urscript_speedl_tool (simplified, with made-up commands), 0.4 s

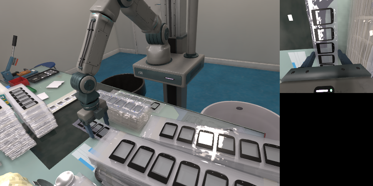R -231 467 513, 0 100 0, 59 0 81, 75. Camera 1231, -6 52 85, 99 12 0

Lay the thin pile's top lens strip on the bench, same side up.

speedl(in_tool([0.000, 0.000, 0.001, 0.00, 0.00, 0.00]), a=5)
rq_move(54)
